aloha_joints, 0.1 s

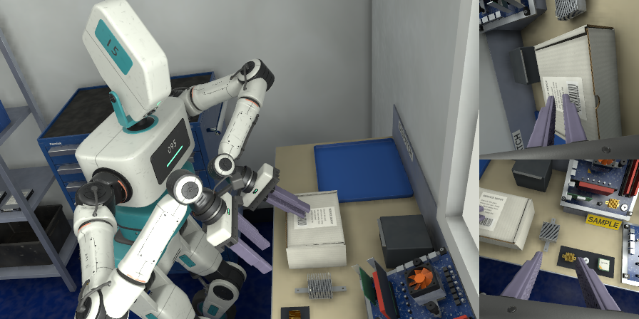R joints 71 57 -40 121 -100 101 34, 478 -245 191, 47 17 -87, 34 -94 0, 60. L joints 113 1 -110 108 -117 90 34, 503 1 110, 74 18 -64, -62 -16 -77, 13. Torso joints 309. Base. Camera 782 -881 946, -37 74 -57, 93 33 -17
[1.967, 0.018, -1.925, 1.893, -2.050, 1.577, 0.591, 0.10, 1.248, 0.998, -0.692, 2.104, -1.752, 1.761, 0.593, 0.47, 0.309, 0.000, 0.000, 0.000]

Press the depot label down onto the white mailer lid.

[1.941, 0.004, -1.946, 1.893, -2.072, 1.578, 0.619, 0.10, 1.247, 0.998, -0.692, 2.103, -1.752, 1.760, 0.592, 0.47, 0.309, 0.000, 0.000, 0.000]
